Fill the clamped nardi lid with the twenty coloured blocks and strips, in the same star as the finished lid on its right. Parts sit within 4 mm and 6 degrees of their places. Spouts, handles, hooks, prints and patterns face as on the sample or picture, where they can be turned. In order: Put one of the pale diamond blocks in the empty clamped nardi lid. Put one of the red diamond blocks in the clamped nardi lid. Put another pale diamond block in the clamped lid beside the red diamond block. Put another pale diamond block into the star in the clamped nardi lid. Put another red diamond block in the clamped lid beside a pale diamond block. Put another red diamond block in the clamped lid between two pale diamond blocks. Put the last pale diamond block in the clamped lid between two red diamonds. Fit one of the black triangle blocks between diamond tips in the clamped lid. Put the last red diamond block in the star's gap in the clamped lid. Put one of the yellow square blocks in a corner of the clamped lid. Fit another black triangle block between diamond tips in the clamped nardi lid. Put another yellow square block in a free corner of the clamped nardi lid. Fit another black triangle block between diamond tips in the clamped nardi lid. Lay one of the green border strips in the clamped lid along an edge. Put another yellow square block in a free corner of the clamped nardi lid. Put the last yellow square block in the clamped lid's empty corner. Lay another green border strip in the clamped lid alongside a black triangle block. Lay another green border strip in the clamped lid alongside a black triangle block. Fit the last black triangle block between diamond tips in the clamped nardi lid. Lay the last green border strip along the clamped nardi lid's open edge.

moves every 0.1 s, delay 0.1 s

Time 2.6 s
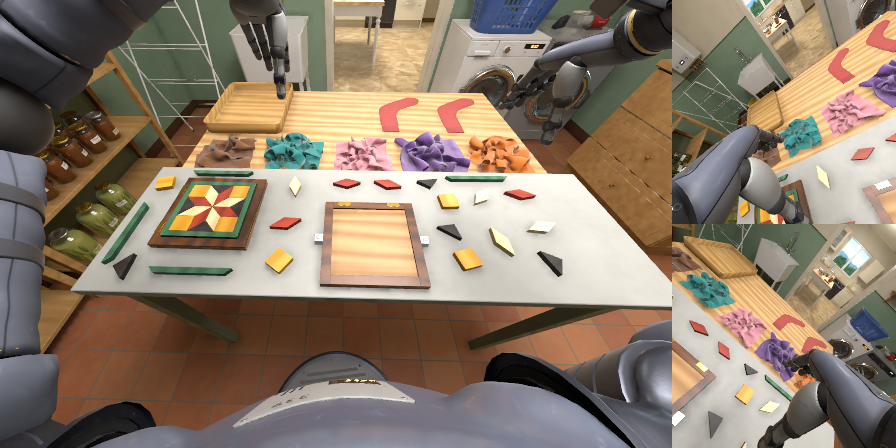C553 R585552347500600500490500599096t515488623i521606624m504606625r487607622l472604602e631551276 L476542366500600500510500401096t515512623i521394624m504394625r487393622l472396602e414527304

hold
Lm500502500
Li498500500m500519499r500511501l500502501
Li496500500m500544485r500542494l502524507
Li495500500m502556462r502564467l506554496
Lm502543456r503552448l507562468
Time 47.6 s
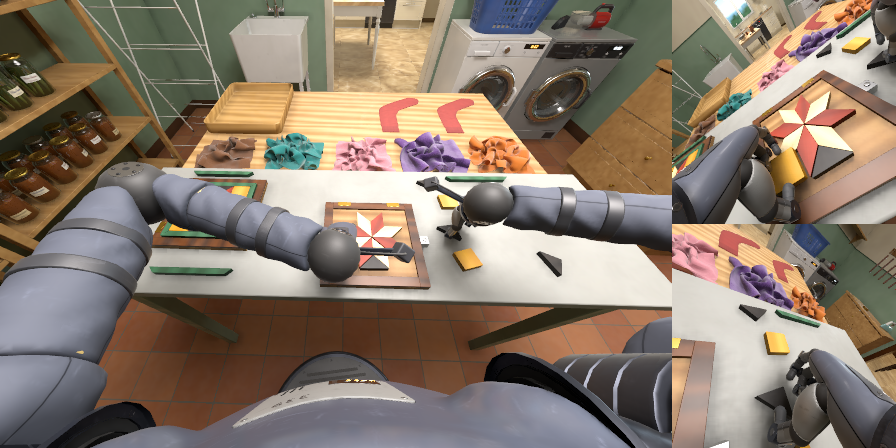C553 R579621339499600501561500579025t516519606i516574608m506543574r490540566l478539559e630550278 L508617314506600500496500400028t516482607i516424608m506455563r490458556l478458551e426562311

R500503500 L499501499
R499506500 L499503499501501499500
R499507499 L499506499
R500506500t501503500i501495499 L500508499500501500500
R500505500t501504500 L501506500
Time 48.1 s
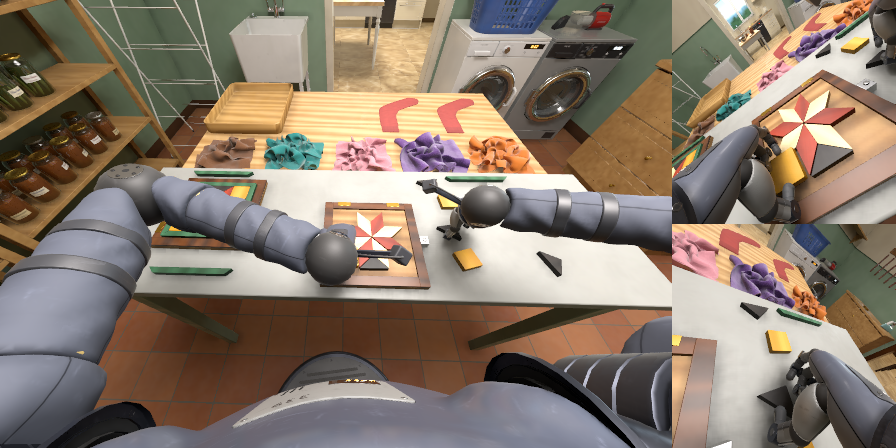C553 R579623338499600501561500579025t516519606i516574608m506543574r490540566l478539559e630551279 L507618313507600501495501400028t516482607i516424608m506455563r490458556l478458551e425563310

R500503500i501495500 L502504501
Ri500495500 L502503502
Rt500503500i500495500 Lt499495499i501506498r500499500
Rt500503500i500495500 L500501501t500498500i500502500
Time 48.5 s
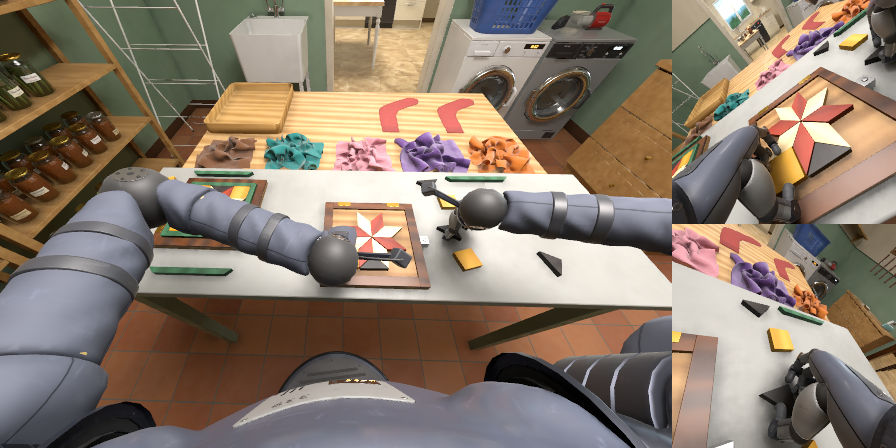C553 R579625339499600501561500579018t517523606i517568608m506543574r490540566l478539559e630551279 L508620314507600501495501400028t516482607i516424608m506455563r490458556l478458551e426564310

Rt499500499i500499499 L500501500t500501500i500499500r500501500
R500497499t500502499i501496498m500500498r500500498l501500499 Lt500502500i500497500r500501500
R500492500t500505498i501494497m500500497r500500497l501500497 L499498500
R499487500500499500500m500500497 L494489503
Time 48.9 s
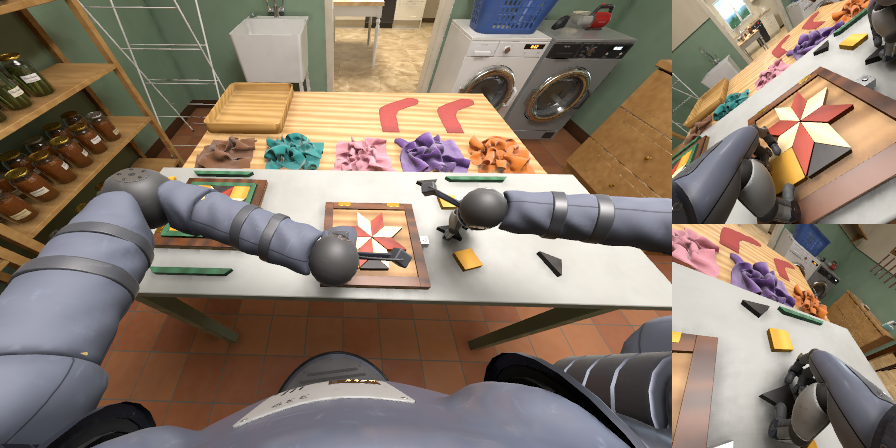C553 R579624338499600501561500579018t517523606i517567608m506543574r490540566l479539559e630551279 L508621314507600501495501400029t516483607i516423608m506455563r490458556l478458551e426564310

R498484499500497500500t500507498i501492497m500500497r500500497 L486481507500499500500t499504504i499497504m500501503r500501502l500501502
R496484499500494500500m500500497r500500497l500500498 L476485511m500502507r500501504l500501503
R494483499500491500500m500500497l500500498 L467494515500498501500m500502507l501503504e465490490
R492483498500487500500m500500497r500500497l500501498 L458499520500497501500m500501507r500500506l501501505e456492484
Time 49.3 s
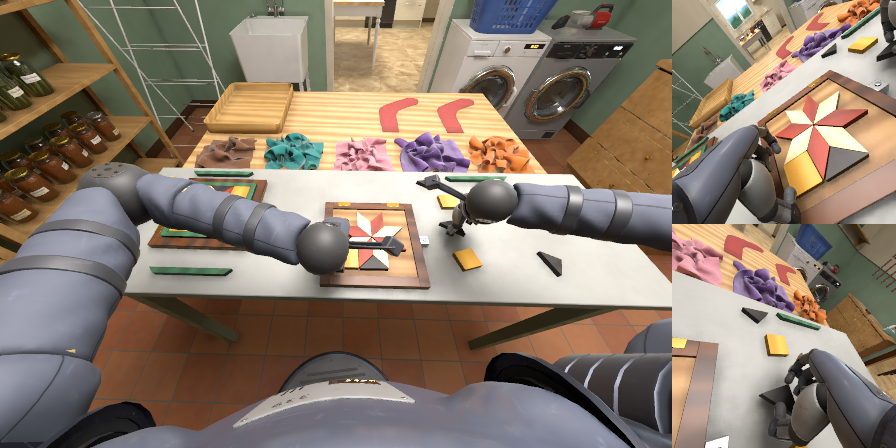C553 R578618338499600501558500582017t517524607i517567608m506543570r490540562l479539556e631550277 L502615317507600501496501400034t516487610i515419611m506456566r490459558l478459552e419561309

R490485497500484500500 L452500523500497500500m500500505r500500505e452490478
R489490497501483501500m500500497r500501497l500501498e504496487 L449500524500497500500r500500504l500500503
R489496496500482501500e505498488 L448500524500497501500r500500502
R489499497500481501500 L448499525500497501500r500500502l500500502
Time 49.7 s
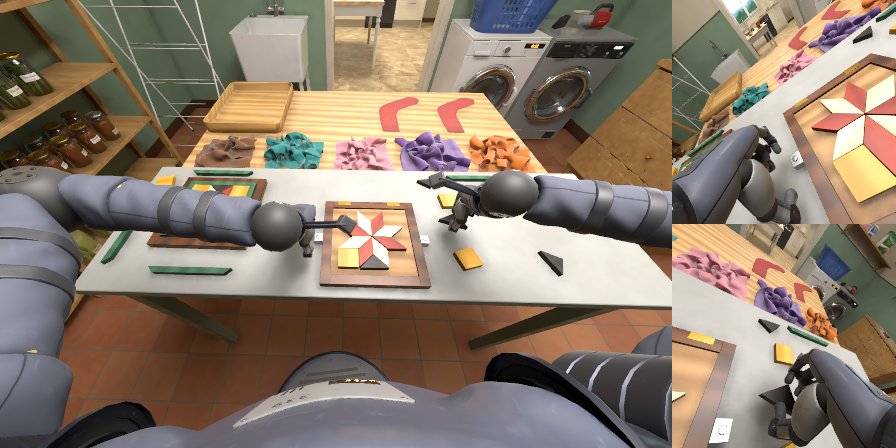C553 R574611337499600501538500592017t517524607i517567608m506543566r490540559l479540554e633548272 L483614326506600501500501400035t515488611i515419612m506457573r490460564l478460557e400556300

R489501497500481501500m500501498r500501498l500501498 L449500525500497501500
R489500497500482501500 L450500525500497501500l501500501
R489499496500482501500 L449500524500497501500
R489500497500481501500m500501499r499502499 L449499524500497501500
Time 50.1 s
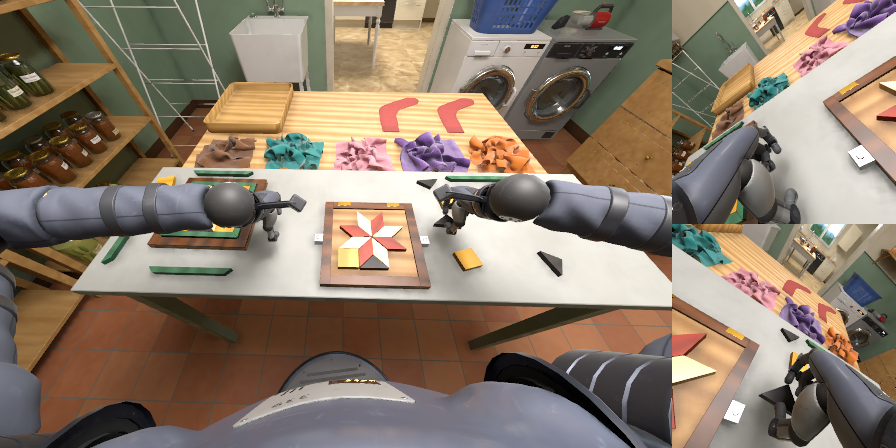C553 R569612336498600500512500599017t517524607i517567608m506544564r490541557l478541551e635549267 L461615337505600501504500400035t515488611i515419612m506457574r490460566l478461559e383554287

R489500497500481501500 L449499524500497501500e481494475
R489500497500481501500 L449500525501497501500e484495477
R489500497501482501500 L449500525500497501500e486497479
R489500497500482501500 L449500524500497500500e490497484
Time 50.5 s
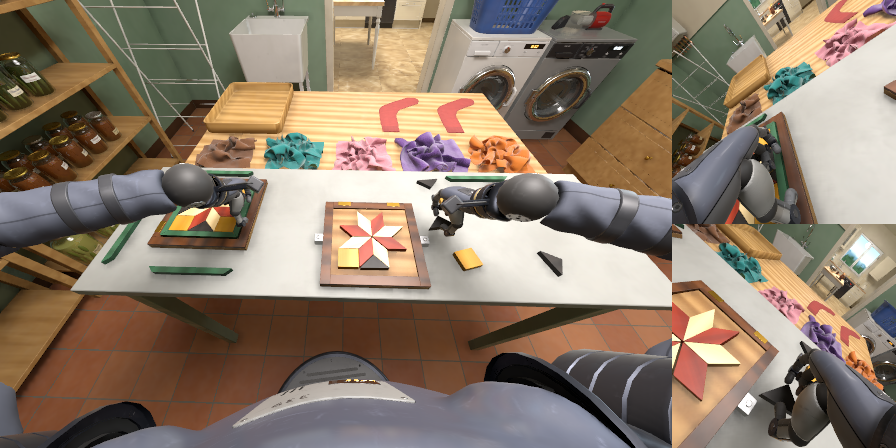C553 R564612335497600499484500599018t517524607i517567608m506545563r490543556l478542551e636550264 L439615348503600501508501400035t515488611i515419612m506457574r490460566l479461559e375552276

R489500497500481501500 L449500524500497500500
R489499498500481501500 L449500525500497501500
R489499497500482501500 L449499525500497501500
R489500497500482500500 L449500524501497501500
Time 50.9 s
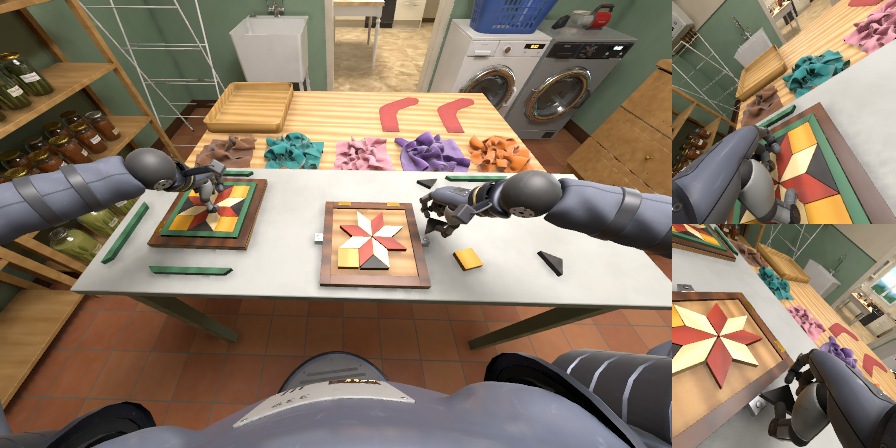C553 R560611333496600499457499590018t517524607i517567608m506545563r490543556l478542551e636550264 L418614358503600500513500401035t515488611i515419612m506457574r490460566l479461559e371551270

R489501497499481500500 L449500524501496501500e500499501
R489500497499481501500 L449500524500496501500e502497505
R489500497500481501500 L450499525500497501500
R489500497500481501500 L450500524500497501500
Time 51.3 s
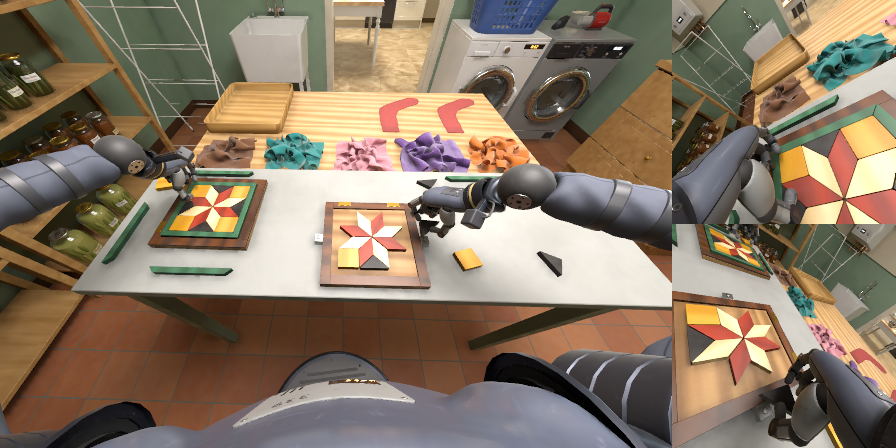C553 R555612332496600497434500576018t517524607i517567608m506545563r490543556l478542551e635549267 L396615369502600500518500402035t515488611i515419612m506457574r490460566l479461559e371551270

R489500497499481500500 L450501524500497501500
R488500497499481500500e494494515 L453506523501497501500
R488500497500481500500e494493515 L458510520
R489500497500481501500 L468511515500498501500
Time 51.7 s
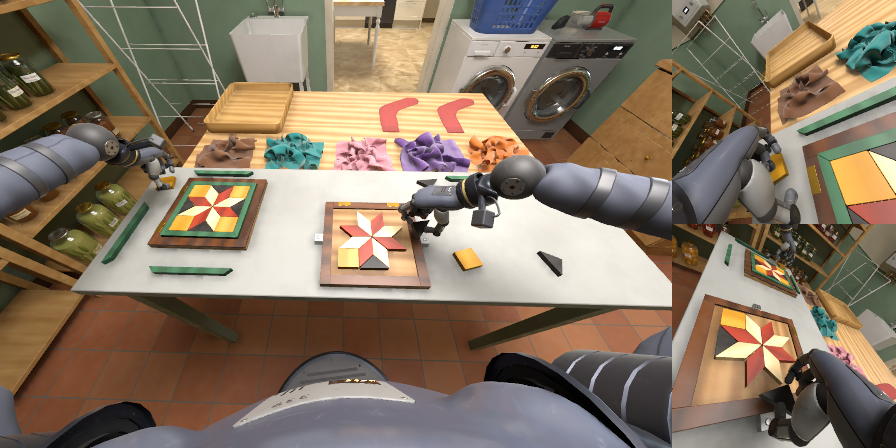C553 R550612331496600495416500554018t517524607i517567608m506545563r490543556l478542551e633548272 L375616379501600500522500402035t515488611i515419612m506457574r490460566l479461559e375554276

R489500497499481501500 L479509510
R489500497499481500500 L490505505
R489501497499482500500 L496502501
R489504497500483500500 L499500500501500501500
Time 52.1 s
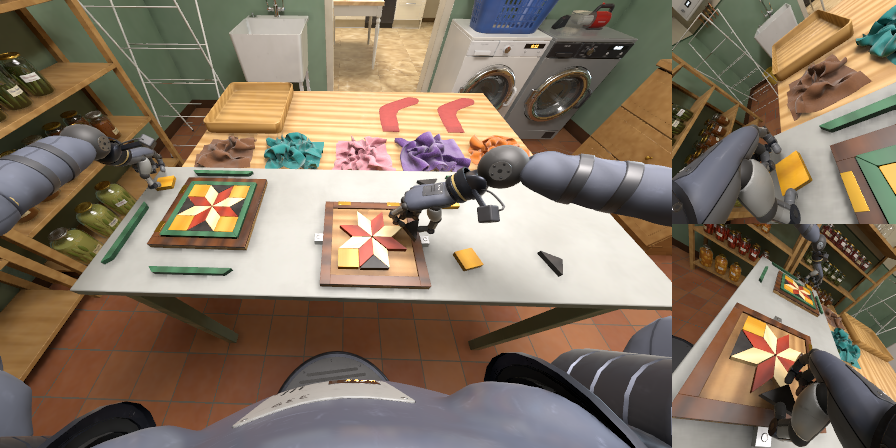C553 R545611329498600493404500529018t517524607i517567608m506545563r490543556l478542551e630546279 L365619384501600500523500403035t515488611i515419612m506457574r490460566l479461559e379557282

R491508497500485500500
R493510498500489500500
R496509499499492500500
R498506499
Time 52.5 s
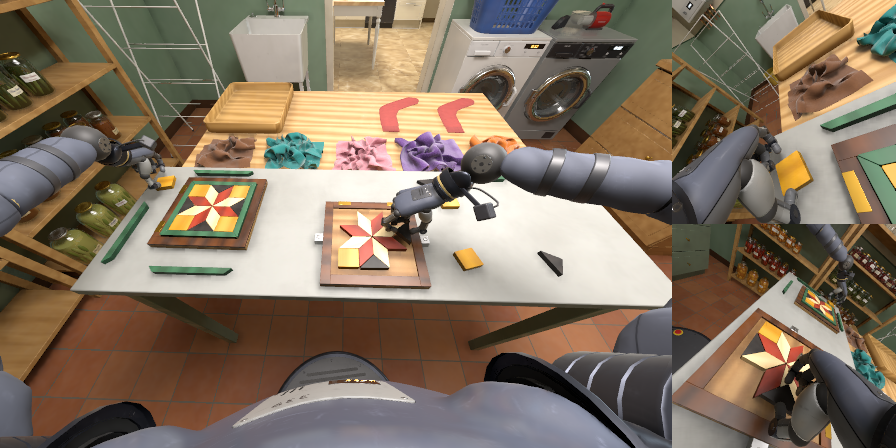C553 R541614328499600493400500508018t517524607i517567608m506545563r490543556l478542551e626547286 L365619384500600501523501403035t515488611i515419612m506457574r490460566l479461559e379557282

hold
hold
hold
hold
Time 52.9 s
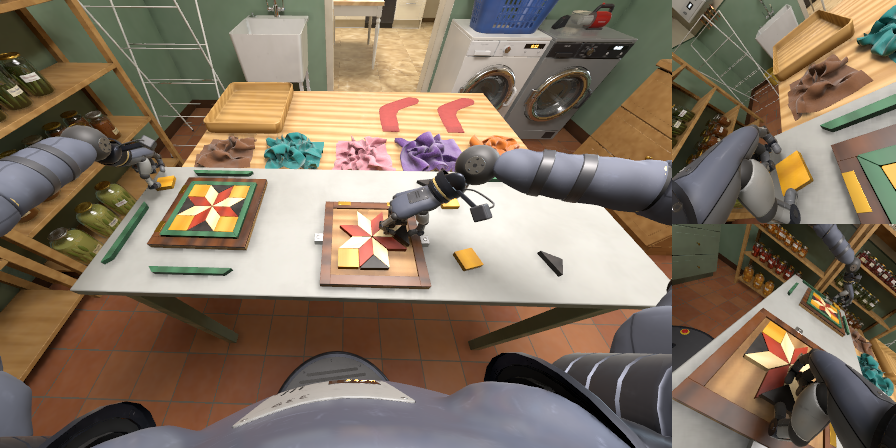C553 R541616328499600492400500504018t517524607i517567608m506545563r490543556l478542551e625548287 L365619384500600501523501403035t515488611i515419612m506457574r490460566l479461559e379557282

hold
R501500500
hold
R501500500
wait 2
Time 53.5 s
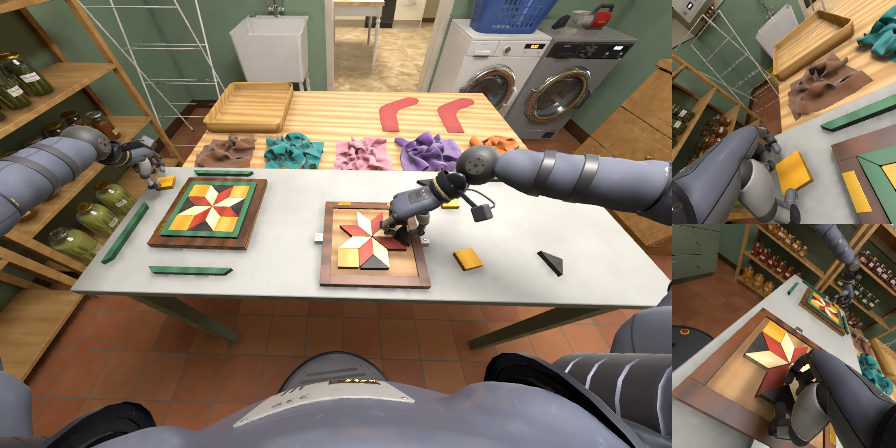C553 R541616328499600492400500504018t517524607i517567608m506545563r490543556l478542551e625548287 L365619384500600501523501403035t515488611i515419612m506457574r490460566l479461559e379557282

R501502500503499498500 L500504500
R501504500504498497500 L500508500
R500506499503499498500 L501511500
R500507499t499507497i501493498 L501510500t501496496i501504496
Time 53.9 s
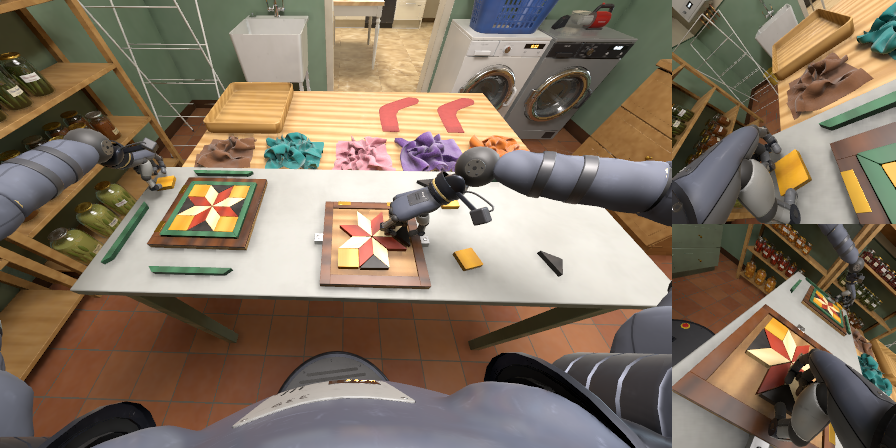C553 R541617328502600495400502503018t517524607i517567608m506545563r490543556l478542551e625547287 L365621384500600501523501403035t515488611i515419612m506457574r490460566l479461559e379558282

R499506500 L501507500t501495495i501505495
R498504501 L500503500
R498502500 L500502500t500496498i500504499
R498501500t500504498i501494498 L500501500t501495499i501505500
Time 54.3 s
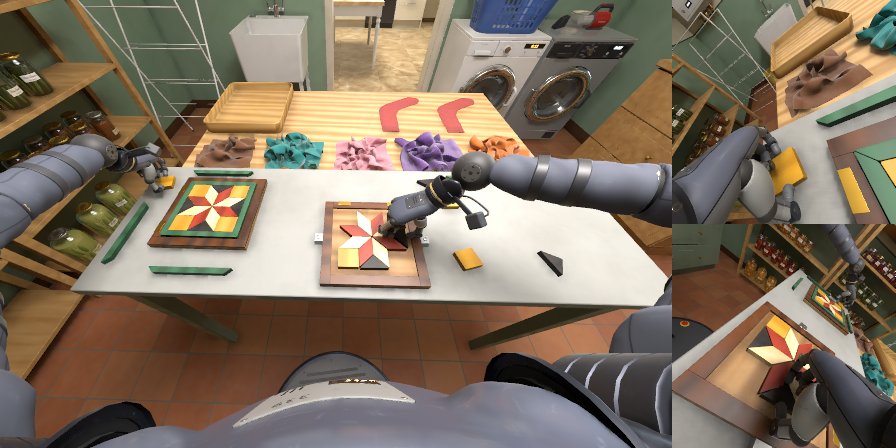C553 R541619328502600496400502503018t516524607i517568609m506545563r490543556l478542551e625548288 L365624384500600501523501403028t516483607i516423607m506457574r490460566l479461559e380559282

R499501500t500501499i500498499 Lt500498500i500502500
Rt500499500i500501500 L500500500t500496499i500504499m500500498r500500498l500500499
R500501500t500497500i500502500 L500497500m500500497r500500497l500500497
R501498500t500496501i500504500 L500493500t500495499i501505499m500500497
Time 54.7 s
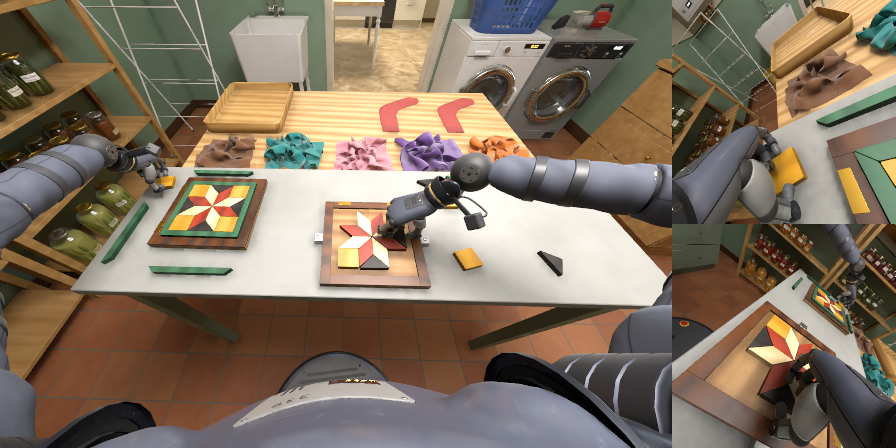C553 R540620328502600496400502503018t516524607i517568609m506545563r490543556l478542551e625548288 L365624384500600501523501403027t516482607i516424608m506457573r490460565l479461559e380559282

R506490498500499500500t499495500i499505500e504494494 L503488499m500500497r500500497e497490498
R514482497t500497500i499506500m500499505r500498504l500498504 L508484497t500495499i501507498m500500497r500500497l501499498
R525486495500498500500t500499499i500503499m500498507r500499504l500499503 L516482493
R535494494500497500500i500501499m500498507r500498507l501498506 L525482489500501500500t500493499i501508498m500500497r500500497l501499498
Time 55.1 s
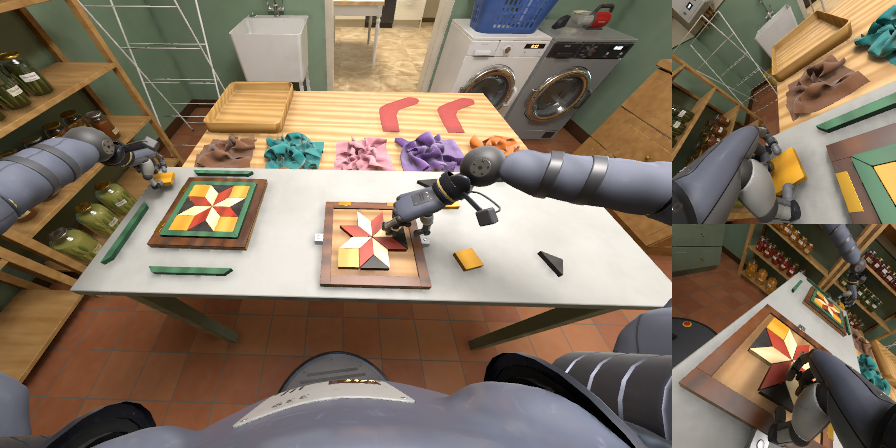C553 R545615328502600496400502502026t516519607i516574609m506544565r490542558l478541553e627547285 L367619383500600501523501403027t516482607i516423608m506457569r490460562l479460556e379556281

R545499493500496500500m500500506l501499504 L536483485499502500500
R551500493501496500500m500500505r500500504l500500503 L544484482499502499500m500500497r500499497l500500498
R554501491501495500500r500500502l500500502 L549489480500502499500
R554500491500495501500r500500502 L551495479500503499500m500500497r500499498l500500498
